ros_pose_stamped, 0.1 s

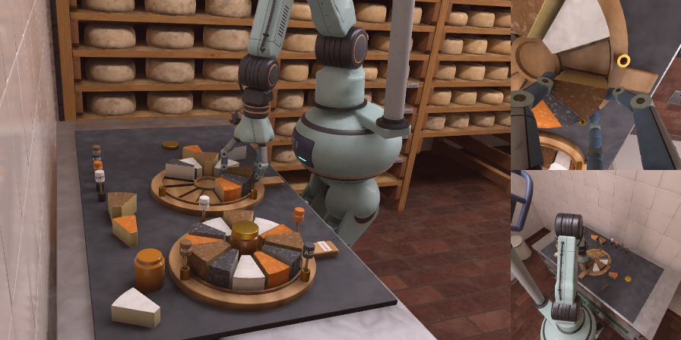R 315 232 867, 0 1 -100, -95 30 0, 58, tips 0 -70 147, 18 10 146, -19 9 147. Base. Camera 723 1294 1359, -34 -86 -39, -94 33 8
pose: {position: {x: 0.3151, y: 0.2317, z: 0.8667}, orientation: {x: -0.590, y: 0.808, z: 0.003, w: 0.001}}
gripper: {position: 0.0583}
thumb: {thumb_x: 0.0000, thumb_y: -0.0702, thumb_z: 0.1472}
index: {index_x: 0.0178, index_y: 0.0096, index_z: 0.1464}
middle: {middle_x: -0.0189, middle_y: 0.0093, middle_z: 0.1468}
base: {forward: 0.0000, left: 0.0000, turn_left: 0.000}

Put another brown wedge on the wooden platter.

pose: {position: {x: 0.3151, y: 0.2317, z: 0.8657}, orientation: {x: -0.589, y: 0.808, z: 0.003, w: 0.001}}
gripper: {position: 0.0437}
thumb: {thumb_x: 0.0000, thumb_y: -0.0681, thumb_z: 0.1476}
index: {index_x: 0.0192, index_y: 0.0076, index_z: 0.1453}
middle: {middle_x: -0.0200, middle_y: 0.0075, middle_z: 0.1458}
